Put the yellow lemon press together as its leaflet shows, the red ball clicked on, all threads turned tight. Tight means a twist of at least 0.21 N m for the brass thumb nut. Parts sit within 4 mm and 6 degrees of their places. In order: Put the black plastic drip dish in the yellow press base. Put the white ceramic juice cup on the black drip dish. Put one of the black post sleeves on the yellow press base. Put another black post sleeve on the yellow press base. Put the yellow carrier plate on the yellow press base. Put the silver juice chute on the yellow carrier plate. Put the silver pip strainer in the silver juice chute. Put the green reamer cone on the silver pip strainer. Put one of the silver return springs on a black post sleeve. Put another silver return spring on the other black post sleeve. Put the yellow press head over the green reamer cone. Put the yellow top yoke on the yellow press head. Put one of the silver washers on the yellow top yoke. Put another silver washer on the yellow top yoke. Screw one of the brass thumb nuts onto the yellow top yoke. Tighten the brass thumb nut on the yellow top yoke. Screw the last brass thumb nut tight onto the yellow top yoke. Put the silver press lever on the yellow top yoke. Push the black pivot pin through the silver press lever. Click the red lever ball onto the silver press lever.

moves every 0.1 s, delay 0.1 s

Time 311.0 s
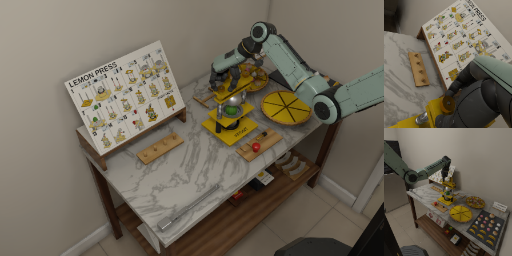C545 R529715517500600500401500510021t519530649i520587651m508552590r487548579e605676449

R507500509i499492499
R485500506i500491498
R466500504i500493498
R475500498i499499499
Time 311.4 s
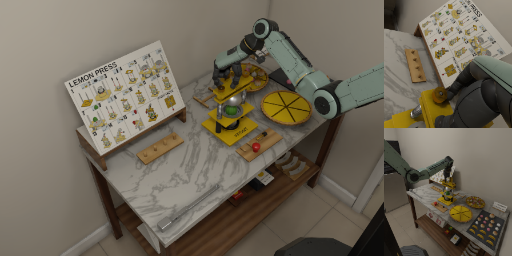C545 R527715521500600500401500511018t519529649i520580650m508552589r487548579e601672452

R495500492i499503501
R505499488
R505499486t504502500
R500500485t507502500i500501500
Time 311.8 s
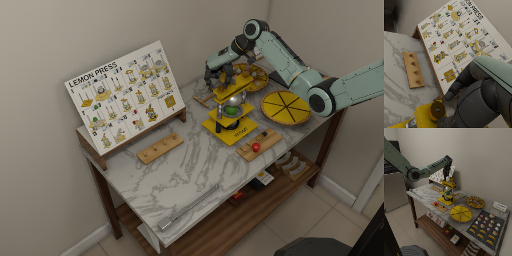C545 R524714519500600500401500511020t515528649i520582650m508552590r487548579e602674449

R494500486t506503499
R490501488
R492501490t505507499
R513499493t502507499
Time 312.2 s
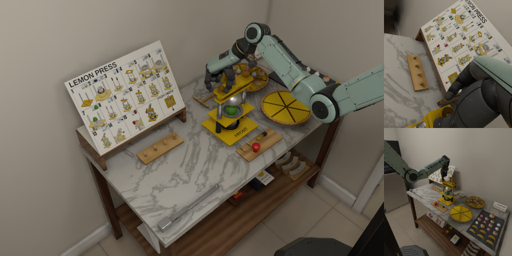C545 R523715513500600500401500511023t522525649i520582650m508553590r487548579e602676446

R532499496t500507499
R525500501t498501500
R505499507t497498501
R496500512
